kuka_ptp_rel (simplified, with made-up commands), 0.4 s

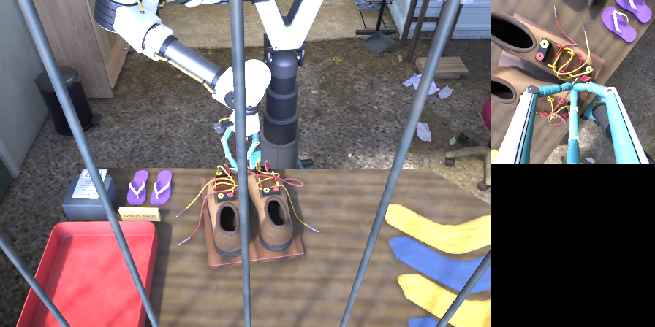R joints 111 48 -124 110 -89 75 62, 452 -226 942, 1 -15 -99, -100 8 -2, 1, tips 0 -8 199, 5 4 199, -4 4 199. Torso joints 397. Base. Camera 1298 -304 1835, -69 8 -72, 14 99 -2

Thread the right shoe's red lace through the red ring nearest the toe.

PTP_REL {A1 4.82, A2 -1.71, A3 -0.69, A4 -0.20, A5 0.13, A6 9.06, A7 -3.17}
GRIP(0.0)
